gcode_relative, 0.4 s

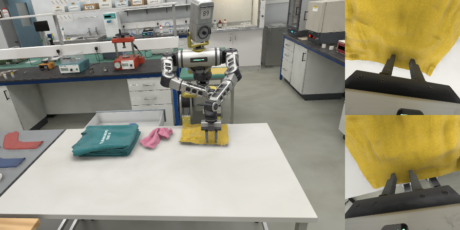R 403 71 814, 0 0 -100, -8 -100 0, 34. L 598 57 816, 12 -1 -99, 7 100 0, 38. Base. Camera 1835 15 1571, -90 -12 -42, -9 99 -8

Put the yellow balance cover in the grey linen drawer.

T1 G91 G1 X0.0 Y-0.2 Z-1.1 A0.1 B0.2 C0.0 S32.1
T2 G91 G1 X0.7 Y0.3 Z-2.3 A0.0 B0.0 C0.0 S32.8
